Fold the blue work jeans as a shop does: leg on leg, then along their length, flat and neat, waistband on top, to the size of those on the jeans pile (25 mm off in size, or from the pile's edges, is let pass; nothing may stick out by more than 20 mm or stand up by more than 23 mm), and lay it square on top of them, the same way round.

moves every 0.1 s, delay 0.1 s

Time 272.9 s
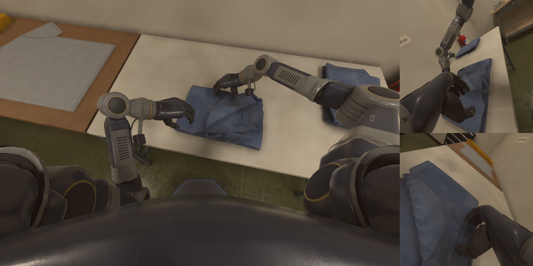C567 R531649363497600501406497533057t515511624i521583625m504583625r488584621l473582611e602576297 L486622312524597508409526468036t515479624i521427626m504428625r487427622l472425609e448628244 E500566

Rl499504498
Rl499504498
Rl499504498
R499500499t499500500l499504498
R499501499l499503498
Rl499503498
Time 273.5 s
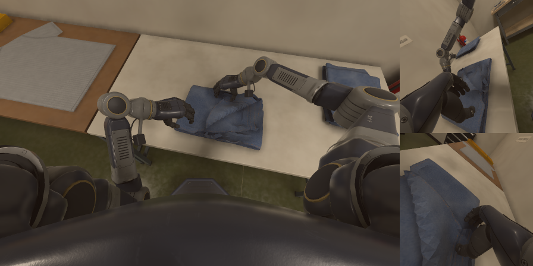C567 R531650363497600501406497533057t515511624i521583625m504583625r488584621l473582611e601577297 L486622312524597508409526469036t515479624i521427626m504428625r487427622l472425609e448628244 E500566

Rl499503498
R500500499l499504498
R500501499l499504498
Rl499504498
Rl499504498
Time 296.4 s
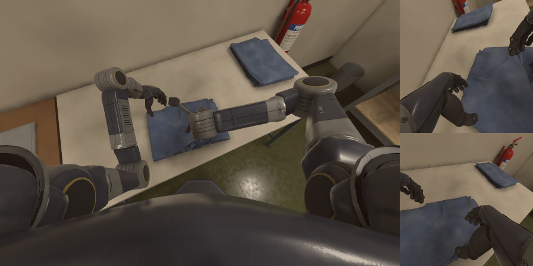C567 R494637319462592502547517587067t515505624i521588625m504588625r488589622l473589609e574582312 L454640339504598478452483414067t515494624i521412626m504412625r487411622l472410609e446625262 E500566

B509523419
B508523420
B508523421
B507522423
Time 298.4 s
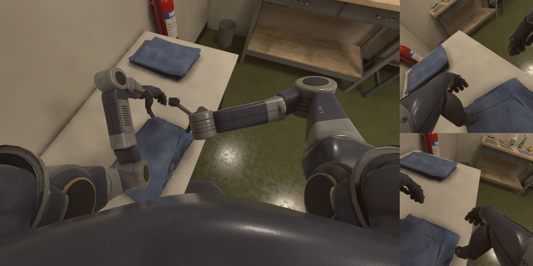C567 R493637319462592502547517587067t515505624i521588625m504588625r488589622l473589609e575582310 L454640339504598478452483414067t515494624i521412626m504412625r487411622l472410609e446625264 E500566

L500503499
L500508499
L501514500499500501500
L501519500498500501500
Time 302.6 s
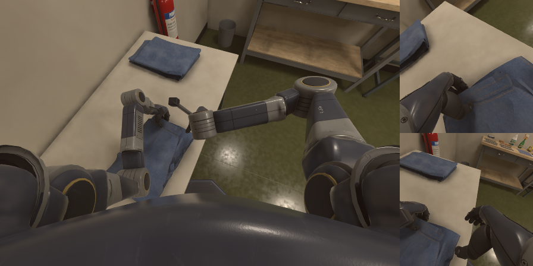C567 R494637319462592502547517587067t515505624i521588625m504588625r488589622l473589609e575582310 L453672337496594465455467417021t516469623i521433625m504432625r487435622l472433609e447627259 E500566

Lt500501500i500501500
Lt499502501m500501500
hold
Rt500506500i500495500m500496500r500496500l500494501 Lt499502501i499500500
R501500502499500501500t500507500i500494500m500495500r500495500l500493501 Ll500501500
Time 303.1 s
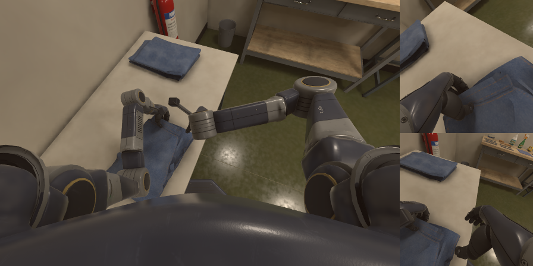C567 R494637319462592502547517587067t515506624i521588625m504588625r488589622l473589609e575582310 L453672337496594465455467417023t515471624i521433625m504432625r487438622l472435609e447627259 E500566

R501501506497500501500i500494500r500495500
R502502512495500502500t500505500i500495500m500495500r500495500l500497500 Lt500501500i500501500
R503504517493500503500i500498500m500499500r500496500
R503506522491499504500t501513499i500493500m500497500e513496496
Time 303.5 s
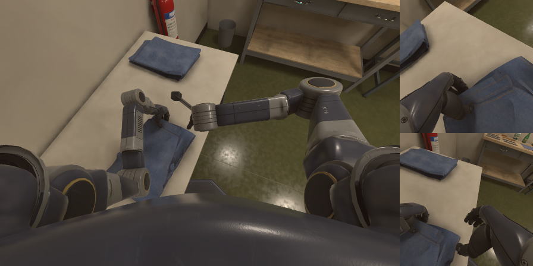C567 R494638323460592497547523585053t515513624i521580625m504582625r488582622l473582610e578582309 L453672337496594465455467417024t515472624i520432625m504432625r487438622l473436609e447627259 E500566

R502509525489499505500t500503500i500498500m500499500
R501510526488500505500t501511499i500493500m500495500
R500512524488500505500t500494500i500502500m500499500
R499513520488500506500 L499500498
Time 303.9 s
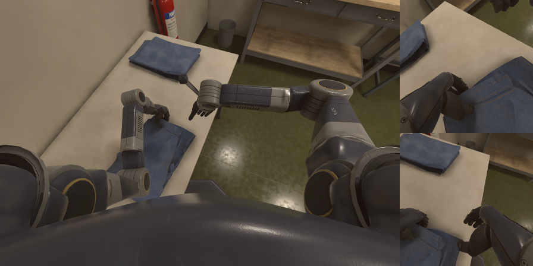C567 R494642334454587481544541580040t515522624i521575625m504579625r488580622l473582609e583582307 L453672337496594465455467417024t515472624i521433625m504432625r487438622l473436609e447627258 E500566

R497514517488500506500
R496515515488499505500e492505501
R494517512488498505500e489505502
R493520511488498505500e484509502
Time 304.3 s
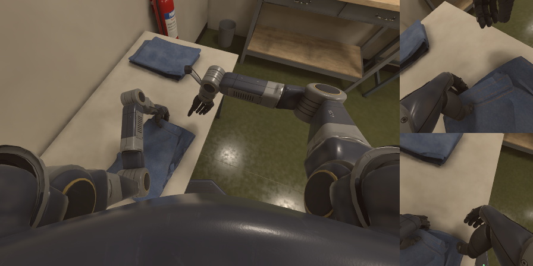C567 R493649341447577464538559571049t515515624i521579625m504579625r488580622l473582609e581585306 L453672337496594465455467417024t515472624i521433625m504432625r487438622l473436609e447627258 E500566

R492522511488499505500e480511502
R492524510489499504500e476510503
R491524508489499504500
R492521506491499504500
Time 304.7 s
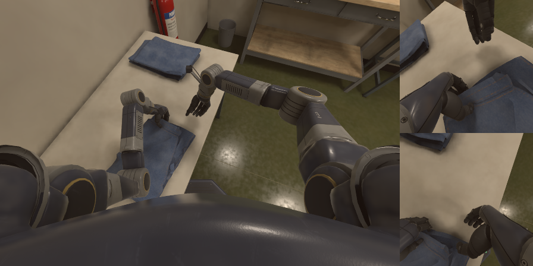C567 R489659345443565449532574559050t515514624i521579625m504580625r488580622l473582609e572588307 L453671337496594465455467417024t515472624i521433625m504432625r487438622l473436609e447627258 E500566

R494518504493499503500
R496512502495500502500
R497507500497500501500
R499503499499500501500
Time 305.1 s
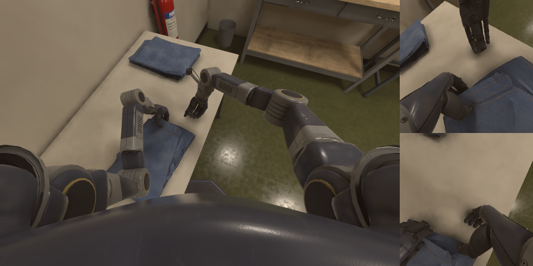C567 R486665347441556442528581551050t515514624i521579625m504580625r488580622l473582609e563592308 L453671337496594465455467417024t515472624i521433625m504432625r487438622l473436609e447627258 E500566

R500501499
hold
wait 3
L501500499t500503500i500499500m500499500r500498500l500498500
L501500500t500508501i501493501m500493501r500490501l500491501
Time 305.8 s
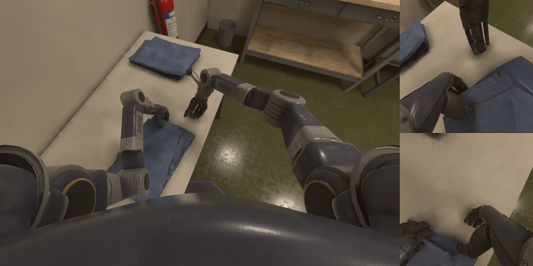C567 R486666347440556442527582550050t515514624i521579625m504580625r488580622l473582609e561592307 L453672337496594465455467417024t515472624i521433625m504432625r487438622l473436609e447627258 E500566

L501500501t500515501i500487501m500487501r500482500l500486501
L501500501t500515501i500486500m500486500r500486500l499483500
L501499501t500513500r500489499l500487499
L502498502t500509499m500493500r500494499
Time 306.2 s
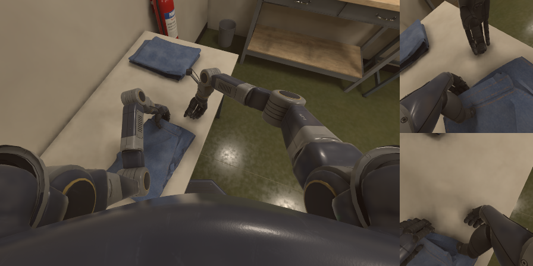C567 R486666347440556442527582550050t515514624i521579625m504580625r488580622l473582609e561592307 L453671337496594465455467417050t515486625i521420626m504421625r487422622l472420610e447626259 E500566

L502497502t500506499m500495500
L501495502t500501500r500498500
L501493502500500499500t500498500m500499500
L501491502499500499500m500501500
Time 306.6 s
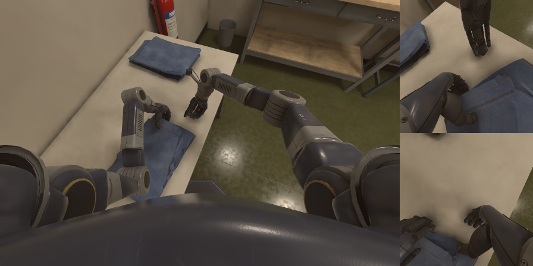C567 R486666347440556442527582550050t515514624i521579625m504580625r488580622l473582609e561592307 L454670338496594465455467417061t515493624i521417625m504416625r487417621l473415609e447626260 E500566

L500487503498500499500t500498500
L500485503498499499500
L500486503498499499500
L500488504497499499500
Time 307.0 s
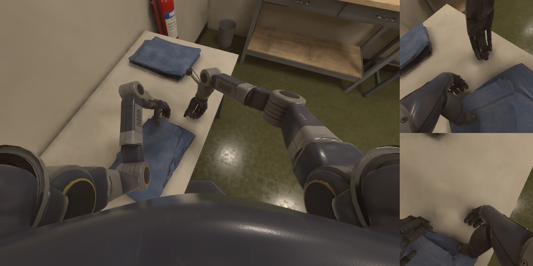C567 R486666347440556442527582550050t515514624i521579625m504580625r488580622l473582609e561592307 L454665340498593462455466418058t515490624i521417625m504416625r487417622l473415609e447625265 E500566

L499492505495499499500
L499495507493498499500
L499497509492497499500
L499497510492497499500
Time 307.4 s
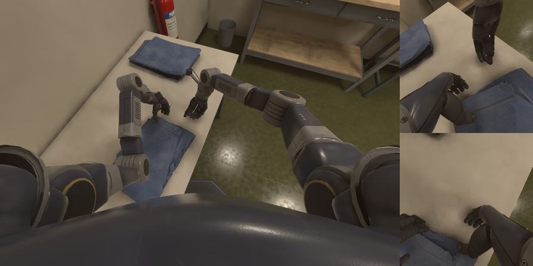C567 R486666347440556442527582550050t515514624i521579625m504580625r488580622l473582609e561592307 L454662343501589454456459420058t515490624i521417625m504416625r487417622l473415609e446622273 E500566

L499497510493498499500
L498497511493498499500
L497498512492497499500
L497499514492497499500
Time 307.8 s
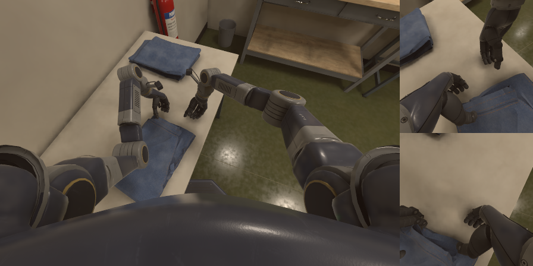C567 R486666347440556442527582550050t515514624i521579625m504580625r488580622l473582609e561592307 L453661347504584445458452423058t515490624i521417625m504416625r487417622l473415609e445618280 E500566

L498499515493498499500
L498499514494498499500
L499499508496498500500
hold
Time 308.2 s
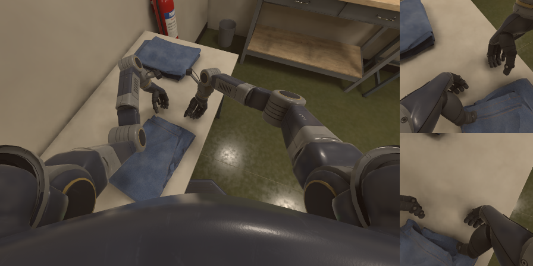C567 R486666347440556442527582550050t515514624i521579625m504580625r488580622l473582609e561592307 L452660354508576435460443428058t515490624i521417625m504416625r487417622l473415609e443609293 E500566

hold
hold
R500500491499499499500
R500502484499497498500
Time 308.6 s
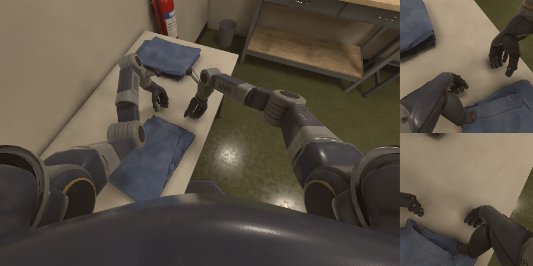C567 R486666346441556442527582550050t515514624i521579625m504580625r488580622l473582609e562592307 L452660354508576435461442428058t515490624i521417625m504416625r487417622l473415609e443609293 E500566

R501502482499497498500
R500502483499497498500
R499502484499497498500
R499501484499497498500e501499500
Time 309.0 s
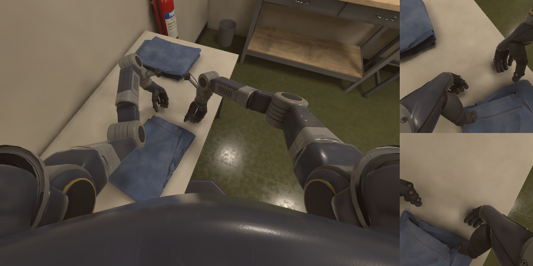C567 R486667340445556439528582550049t515514624i521579625m504579625r488580622l473582609e563594306 L452660354508576435461442428058t515490624i521417625m504416625r487417622l473415609e443609293 E500566

R499501486499497499500e500498501
R498501488499497499500
R497501488t500500501m499502501
R496501488 L500499499
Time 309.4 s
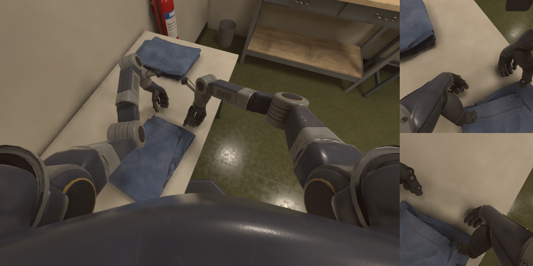C567 R485668334449557436527582551049t515514624i521579625m505578625r488580622l473582609e564593306 L452660354508576435461442428058t515490624i521417625m504416625r487417622l473415609e443609293 E500566

R496501489m499503501
R496501490
R496500491
R496501492m499504500
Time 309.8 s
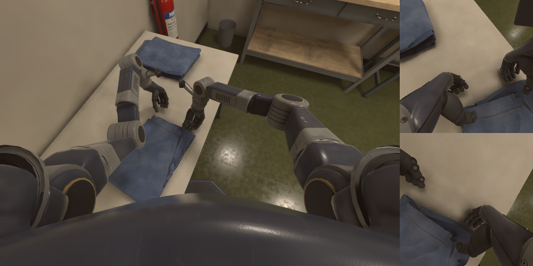C567 R483668331449557436528582551049t515514625i521579625m504577625r488580622l473582609e565594306 L452660354508576435461442428058t515490624i521417625m504416625r487417622l473415609e443609293 E500566

R497501493
R497501493m500505500
R498500494
R498499494
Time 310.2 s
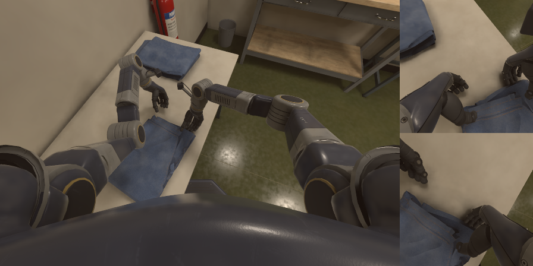C567 R482668328449557436528582551049t515514625i521579625m503578625r488580622l473582609e565595305 L452660354508576435461442428058t515490624i521417625m504416625r487417622l473415609e443609293 E500566

R498498495m500504501
R499496496
R499495497
R499494497m500499500
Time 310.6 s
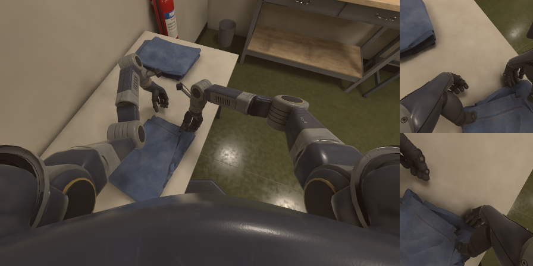C567 R481667327449557435528582551051t515514625i521579625m504582626r488580622l473582609e565595305 L452660354508576435461442428058t515490624i521417625m504416625r487417622l473415609e443609293 E500566

R499493497m500497500
R500494497
R500494498
R499494498
